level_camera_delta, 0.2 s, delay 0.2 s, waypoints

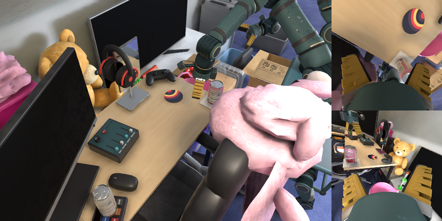R 373 649 1124, -92 9 -38, -38 -42 82, 87. L 130 669 757, -10 99 4, 20 -2 98, 87. Camera 1586, 0 73 68, 100 0 0

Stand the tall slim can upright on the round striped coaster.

R500500500 L460500440507479529499
